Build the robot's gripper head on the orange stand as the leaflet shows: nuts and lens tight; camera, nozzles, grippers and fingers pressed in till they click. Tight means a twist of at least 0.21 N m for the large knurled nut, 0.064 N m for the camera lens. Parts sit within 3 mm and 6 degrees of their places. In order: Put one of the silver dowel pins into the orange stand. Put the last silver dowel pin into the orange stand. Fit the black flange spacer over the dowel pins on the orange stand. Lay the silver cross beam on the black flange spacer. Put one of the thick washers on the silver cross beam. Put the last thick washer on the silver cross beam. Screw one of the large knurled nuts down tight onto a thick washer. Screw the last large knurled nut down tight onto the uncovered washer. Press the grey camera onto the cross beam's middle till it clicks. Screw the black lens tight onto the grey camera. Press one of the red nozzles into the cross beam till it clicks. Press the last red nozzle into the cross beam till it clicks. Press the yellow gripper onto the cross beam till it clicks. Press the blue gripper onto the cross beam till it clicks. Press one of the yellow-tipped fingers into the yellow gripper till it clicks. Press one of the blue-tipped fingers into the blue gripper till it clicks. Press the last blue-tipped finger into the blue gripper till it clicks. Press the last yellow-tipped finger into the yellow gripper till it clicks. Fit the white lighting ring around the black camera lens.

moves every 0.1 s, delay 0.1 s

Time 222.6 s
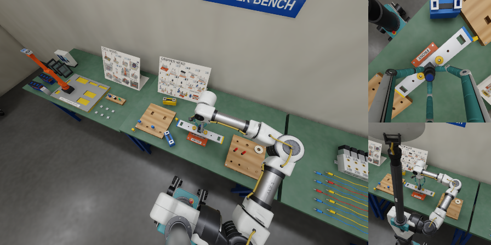C562 R524702352500600500510500599035t500476699i521512699m480512700e594627292

Rt500504500i496498500m505497500
R499499499500499500500t500502500i497498499m504498499
Rt500508498i489493496m511494496
Rt500514495i481489492m519490492
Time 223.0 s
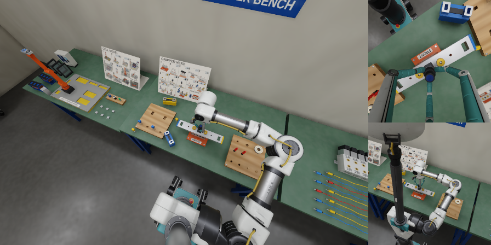C562 R524702352500600500492500600028t500480700i518511700m483510700e594629292

Rt500516494i479487491m521488491
hold
Rt500514495
Ri480488492
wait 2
R498498500500525500500
R498498500500550500500e497490499
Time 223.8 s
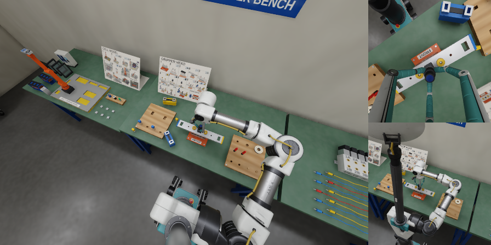C562 R524702351500600500493500600025t500481698i517510699m484509699e594629292

R498499500500567500500
R499499499500568500500
R499498499500555500500e498490498
R499498499500539500500
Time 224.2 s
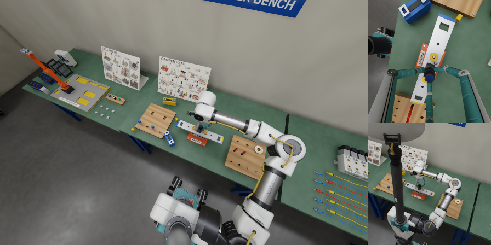C562 R524702351500600500565500576025t500481698i517509699m484509699e593625291

R498498500500528500500
R499499500500524500500
R499498500500522500500
R499498500500522500500e497494500
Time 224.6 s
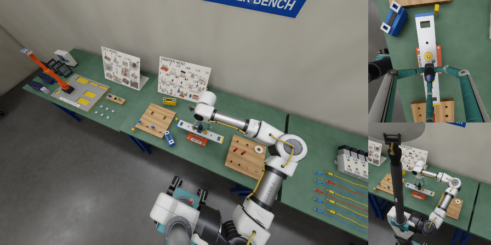C562 R524702351500600500588500548025t500481698i517509699m484509699e592622291

R498498500500522500500
R499499499500498500500
Ri478491492
hold
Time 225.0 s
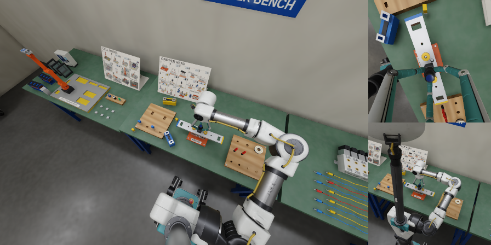C562 R524702351500600500593500536025t500481698i517509699m484509699e592620290

hold
Ri480488493
Rt500517495i478486491m523488491
R499499499500504500500t500518494i476485490m525487489
R499499499500510500500t500519494
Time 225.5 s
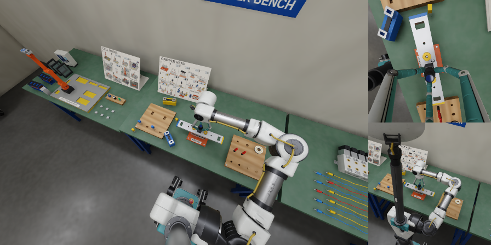C562 R524702351500600500592500540025t500481698i517510699m484508699e592621290

R499499499500514500500i475485490m525487489
R499499500500514500500
R499499500500510500500i473487490m524485490
hold
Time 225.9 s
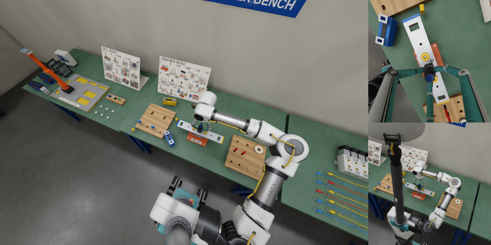C562 R524702351500600500597500526025t500481698i518508699m486510699e592620290

Ri472489489m522484490
hold
hold
R499499500500502500500
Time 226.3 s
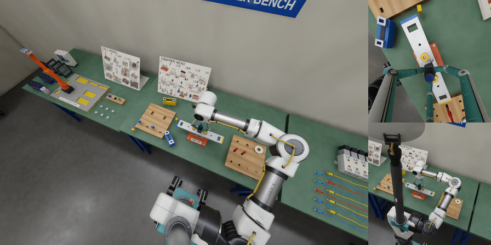C562 R524702351500600500597500523025t500481698i518508699m485510699e592620290

R499499500500504500500
R499499500500506500500
R499499500500506499500
Ri472489489m522483490
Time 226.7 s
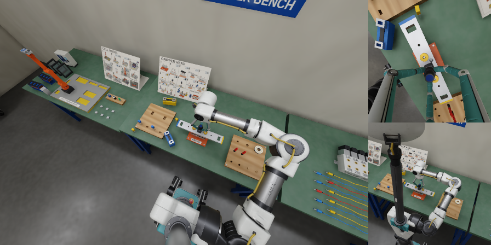C562 R524702351499600500598501519025t500481698i518508699m485510699e592620290

hold
R499499500500501500500
hold
hold
R499499500500502500500
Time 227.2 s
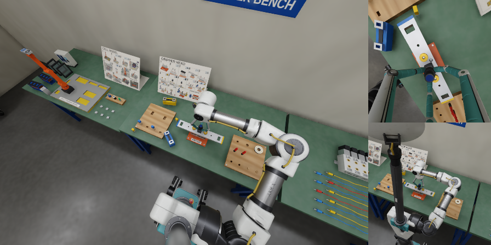C562 R524702351500600500599500516025t500481698i517509699m485509699e592620290

R499499500500504500500i472490489m522483490
R499499500500506500500
R499499500500506500500
hold
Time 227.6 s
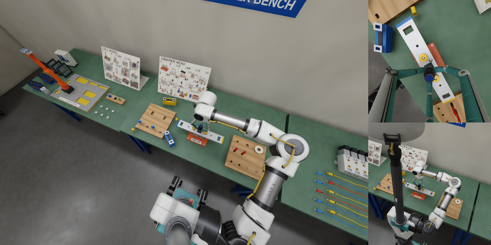C562 R524702351500600500599500513025t500481698i517509699m484509699e592620290

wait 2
Rt500514496i479493493m517486493
Rt500505499i493498498m506495498
Rt500499500i501500500m499500500
R499499500500501500500t500499500i501501500m499501500
Rt500499500i501501500m499501500
Rt500498500i501502500m499501500
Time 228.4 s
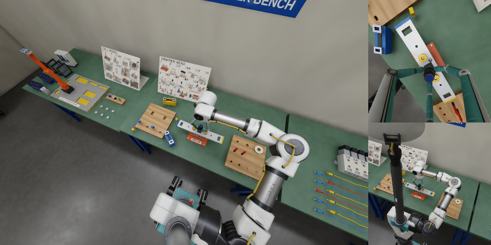C562 R524702351500600500600500509030t500478699i519509699m483511699e592620290

R498499499t500496500i504503500m495503500
Rt500495500
Rt500497500i503502500m496502500
hold
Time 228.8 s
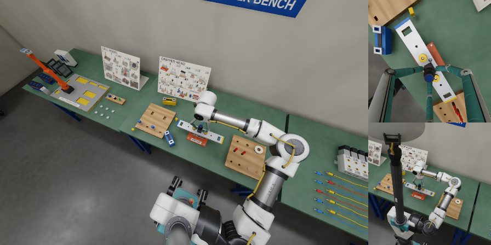C562 R524702351500600500600500509040t500473699i523512699m478513699e592620290

Rm499500500
Ri500501500
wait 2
R499488499
R500476499
R504462497
R511457493t500501500i498499500m502499500
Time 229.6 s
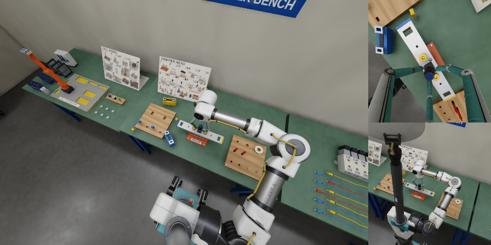C562 R524699351500600500600500509041t500473699i523513699m477514699e592618289

R529463485t500504500i496498500m504497500e522485476
R547476476e535489466
R560490470t500504500i497498500m504498500
R564501467500499499500t500504500i497498500
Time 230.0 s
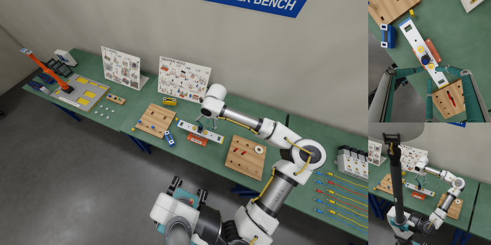C562 R534686347500600500600500509034t500477699i520512699m480511699e599613282

R564509467t500504499i494496498m507496498
R562514468t500500501i499500500m501499500
R559519470t500503500i496498499m505497499
R555522472499499500500t500510497i489493496m512493496e533520457
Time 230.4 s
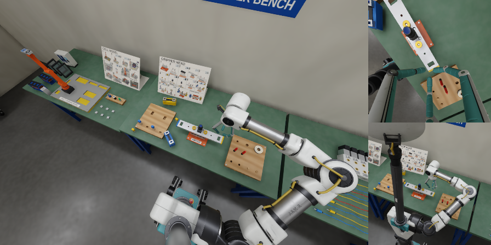C562 R557689336500600501600500510023t500480699i515509698m486508698e616616265

R549525475t500499500i502501501m497502501
R542526478t500496501m493504502
R534528482t500494502
R528529485
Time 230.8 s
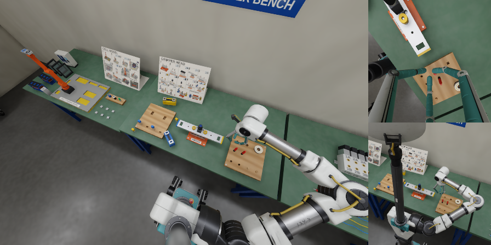C562 R575697327499600500599501511023t500481699i515509699m485508699e626624251

R520528489
R513526492500499499500
R507522495
R503518498
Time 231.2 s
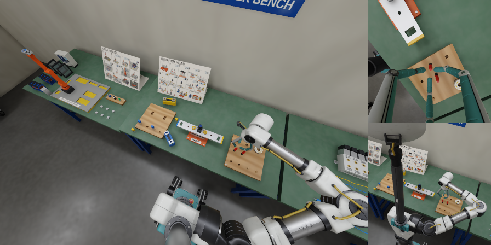C562 R584708323500600500599500511027t500480699i517510699m483510699e630630244

R501511499
hold
hold
hold
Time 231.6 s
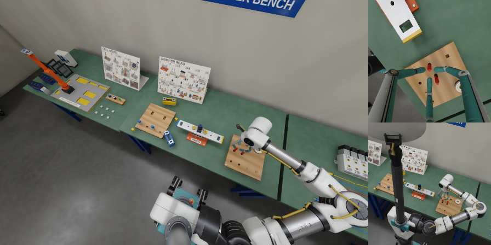C562 R585713322500600500599500512027t500480699i517510699m483510699e631633244

R498507499e501501500
R499516499
R499524499
R499526499
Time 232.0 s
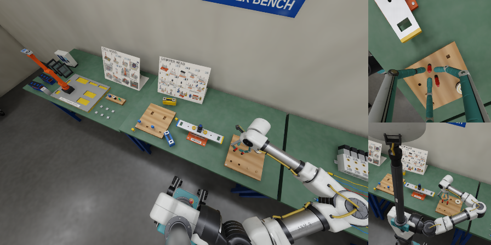C562 R585717322500600500599500512027t500480699i517510699m483510699e631633244

R499525500
R498523500
R498520500
R499517499
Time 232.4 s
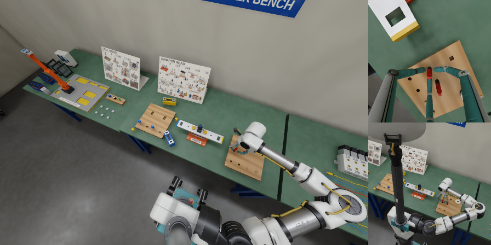C562 R585726322500600499599500512027t500480699i517510699m483510699e632638245

R499513499
R499510499t500502500i498499500m502499500
R498506500t500504500i496498500m504498500
Rt500504500i496498500
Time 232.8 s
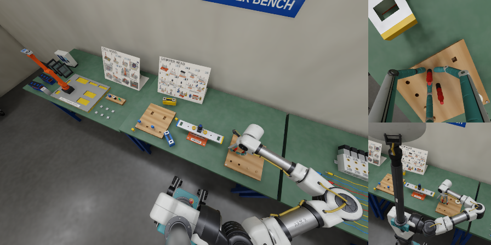C562 R585731322500600500599500512026t500481699i517510699m483510699e632641245

Rt500504500i496498500m504498500
R499499499t500504500i496498500m504498500
Rt500504500i496498500m504498500
Rt500504500i496498500m504498500
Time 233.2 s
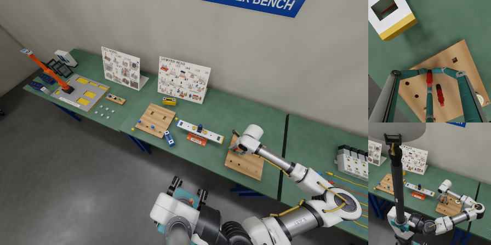C562 R585732322500600500599500512014t500487699i511507699m489507699e632641246

Rt500501499i498498499m502498499
Rt500505498i493495497m507495497
Rt500508497i489493495m511493495
Rt500509497i489494496m511494496
hold
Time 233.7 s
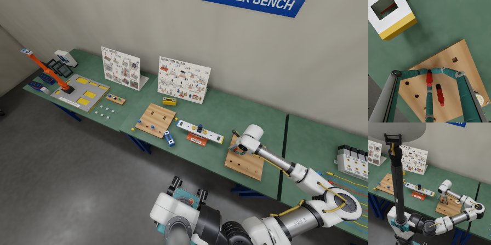C562 R585732322500600500599500512011t500488699i511506699m490506699e632641245

hold
R499491500m510494496e500494498
R499483500
R497475500500499500500
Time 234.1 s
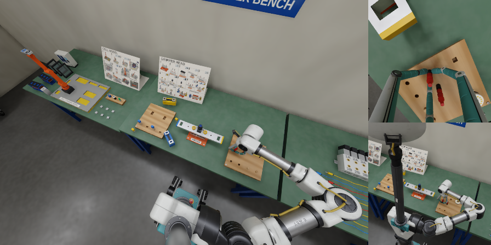C562 R585731322500600500599500512011t500488699i510506699m491506699e632641245

R494470501500498500500
R489465505500495500500
R482462508500493499500
R472463513500492500500e488481519
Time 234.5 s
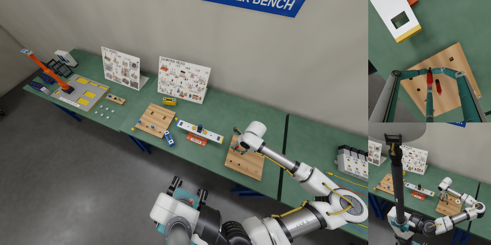C562 R583721323500600500599500514011t500488699i510506699m490506699e631636245

R465465517499491500500
R460469520499491500500
R458474520500491500500
R458479520500491500500
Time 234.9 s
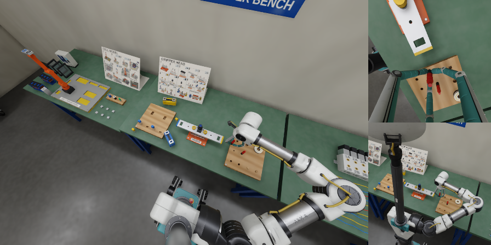C562 R573710329500600499597500525011t500488699i510506699m490506699e626629255

R460482519500492500500e478488531
R462486518500493500500e478489529
R464490517500493500500
R467493515501493500500
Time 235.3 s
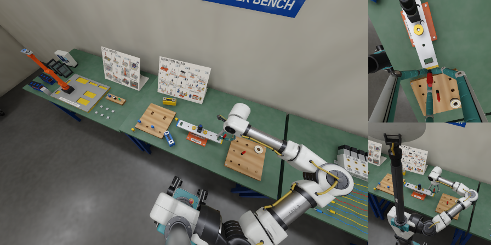C562 R559703335501600499594500534011t500488699i510506699m490506699e618624266

R469496513501494500500
R473499513501495501500
R476502511500496501500
R482507508500497500500
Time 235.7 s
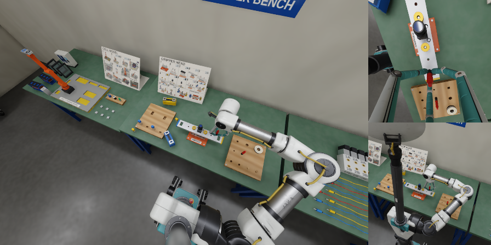C562 R548702341500600500591500542011t500488699i510506699m490506699e611623275

R488510505500498500500
R493512502
R497511500
hold
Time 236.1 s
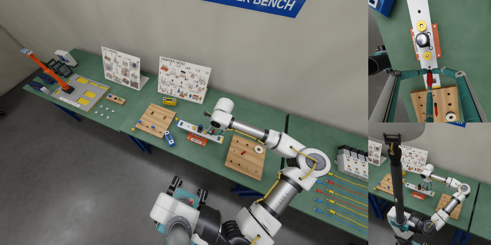C562 R544705343500600499590500544011t500488699i510506699m490506699e608625279

R499503499
hold
hold
hold
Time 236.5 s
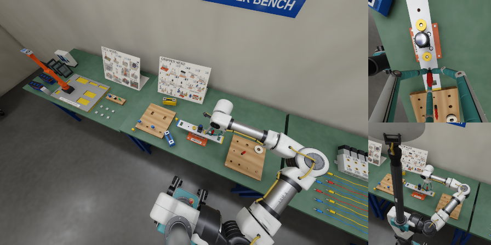C562 R543707343500600500590500544011t500488699i510506699m490506699e609626279

R498501499501500499500
R498503499501500498500
R498504499
R498504500
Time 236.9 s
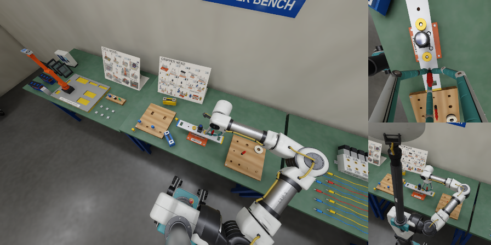C562 R543708343501600500590499544011t500488699i510506699m490506699e608626279

R498504500e500501501
R499504499
R499503499
R499503499
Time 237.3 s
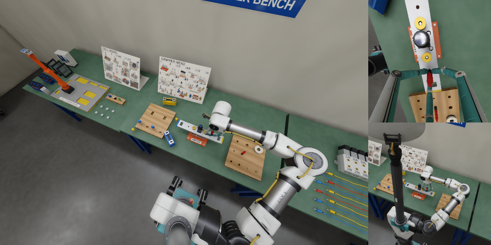C562 R543710343502600500590498544011t500488699i510506699m491506699e608626280

R499503500
hold
hold
Rt500507498i490493496
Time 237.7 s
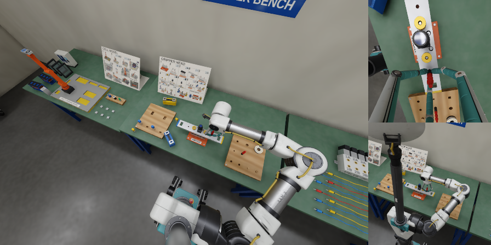C562 R543710343501600501590498544010t500488699i510506699m491506699e608627280

hold
R498501499500500499500t500509497i486491494m513492494
R497504499501500497500t500517494i477486489m522487490
R496507499501500495500t500522491i471483485m528483486
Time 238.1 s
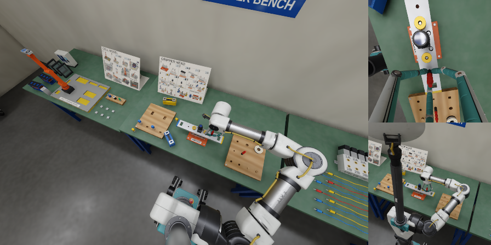C562 R543710343502600501590498544010t500488699i510506699m491505699e608627280

R497509499t500523491i471483485m528483486
R498510499t500522491
R499511499i471482485
R499512499
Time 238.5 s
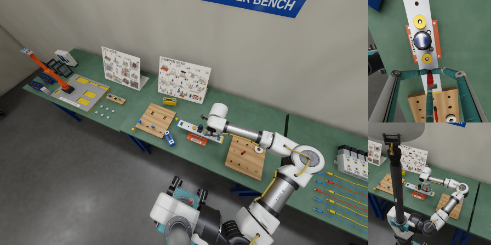C562 R543712343506600502589494544009t500489698i509506698m491505698e607627282

hold
hold
R499504499
R499500499
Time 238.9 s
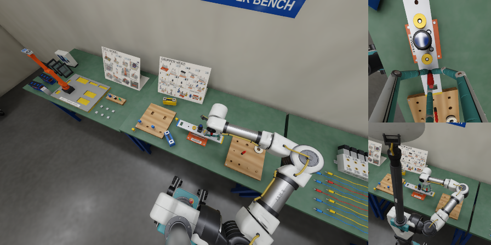C562 R543713344506600502589494544009t500490698i509506698m491506698e607628282

R499497499
R499496499
R498496499
hold
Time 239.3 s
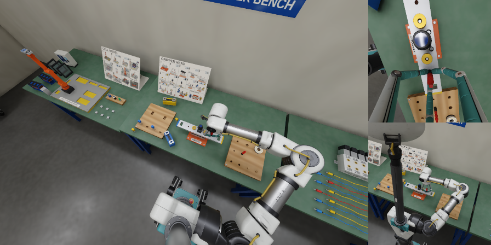C562 R543713343506600501589494544009t500490698i510506699m491506699e607627281

hold
Rt500511496i485491494m515491494
Rt500499500i500500501m501500500
Ri501500500m499500500
Rt500499500i501500500m499500500
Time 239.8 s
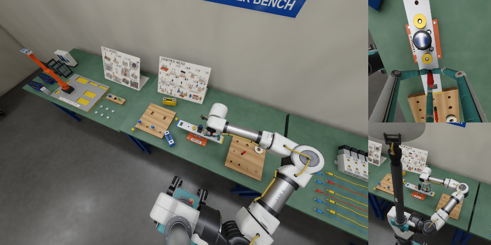C562 R543712343506600501589494544010t500489698i510507699m491506699e606627281

Rt500499500i501500499m499500499
Rt500498500i502501499m498501499
Rt500494500i504502499m494503499
Rt500495501i504502500m495503500
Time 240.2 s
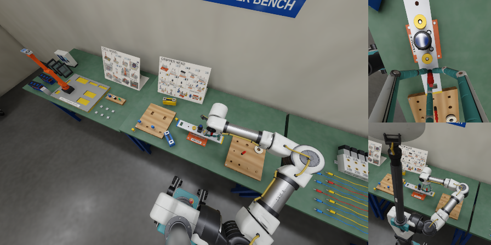C562 R543712343506600502589494544015t500487698i513508699m488507699e606627281

Rt500496501m496502501
Ri502501501
hold
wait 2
R499487500t500499500
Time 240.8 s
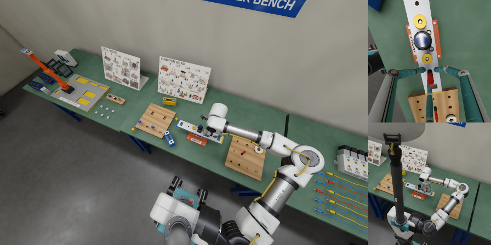C562 R543712343506600501589494544027t500481699i517510700m483510700e606627281

R499473500e498485496
R499455499
R503447497
R523455487
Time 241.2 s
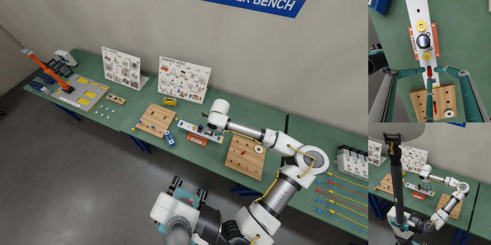C562 R543702343506600502589494544027t500480699i517510700m483510700e606623280

R546470477499500501500
R563486468e543504447
R569498466499500502500e544513443
R568507466499500502500e540518443
